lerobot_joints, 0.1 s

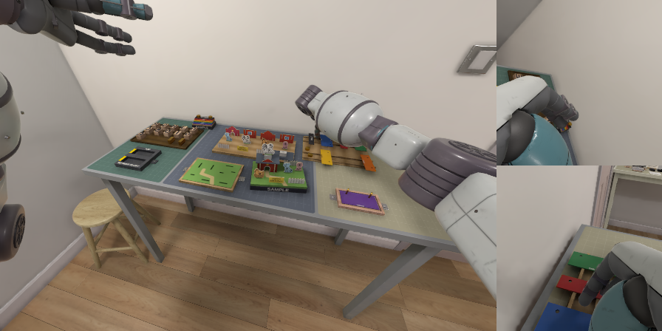R joints 115 17 -79 50 35 -97 134, 1046 -247 39, 42 -5 -90, -12 -99 0, 36, tips 22 19 153, 22 97 154, 9 54 93. L joints 87 48 -2 136 48 -104 133, 657 300 446, 76 -62 -21, -54 -77 33, 119, tips 21 14 152, 30 -130 154, 6 -130 154. Torso joints 332. Base. Camera 250 12 454, 78 11 -62, 14 -99 0
{"right_j1.pos": 114.8, "right_j2.pos": 17.3, "right_j3.pos": -79.0, "right_j4.pos": 49.8, "right_j5.pos": 34.8, "right_j6.pos": -96.8, "right_j7.pos": 133.9, "right_grip.pos": 31, "right_thumb_x.pos": 21.5, "right_thumb_y.pos": 18.7, "right_thumb_z.pos": 153.0, "right_index_x.pos": 21.6, "right_index_y.pos": 97.0, "right_index_z.pos": 154.4, "right_middle_x.pos": 8.5, "right_middle_y.pos": 54.1, "right_middle_z.pos": 93.1, "left_j1.pos": 86.7, "left_j2.pos": 47.7, "left_j3.pos": -1.6, "left_j4.pos": 135.7, "left_j5.pos": 48.3, "left_j6.pos": -104.3, "left_j7.pos": 132.6, "left_grip.pos": 100, "left_thumb_x.pos": 21.4, "left_thumb_y.pos": 13.5, "left_thumb_z.pos": 151.9, "left_index_x.pos": 29.9, "left_index_y.pos": -129.6, "left_index_z.pos": 153.6, "left_middle_x.pos": 5.8, "left_middle_y.pos": -130.1, "left_middle_z.pos": 154.5, "t1.pos": 332.1, "forward.pos": 0.0, "left.pos": 0.0, "turn_left.pos": 0.0}

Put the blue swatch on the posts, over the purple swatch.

{"right_j1.pos": 114.1, "right_j2.pos": 17.2, "right_j3.pos": -78.9, "right_j4.pos": 49.6, "right_j5.pos": 34.3, "right_j6.pos": -96.3, "right_j7.pos": 134.3, "right_grip.pos": 31, "right_thumb_x.pos": 21.5, "right_thumb_y.pos": 18.6, "right_thumb_z.pos": 153.0, "right_index_x.pos": 21.8, "right_index_y.pos": 97.2, "right_index_z.pos": 154.4, "right_middle_x.pos": 8.5, "right_middle_y.pos": 54.1, "right_middle_z.pos": 93.2, "left_j1.pos": 86.7, "left_j2.pos": 47.8, "left_j3.pos": -1.5, "left_j4.pos": 135.7, "left_j5.pos": 48.3, "left_j6.pos": -104.3, "left_j7.pos": 132.6, "left_grip.pos": 100, "left_thumb_x.pos": 21.3, "left_thumb_y.pos": 13.5, "left_thumb_z.pos": 151.9, "left_index_x.pos": 29.9, "left_index_y.pos": -129.5, "left_index_z.pos": 153.6, "left_middle_x.pos": 5.8, "left_middle_y.pos": -130.1, "left_middle_z.pos": 154.5, "t1.pos": 332.1, "forward.pos": 0.0, "left.pos": -0.2, "turn_left.pos": 0.0}
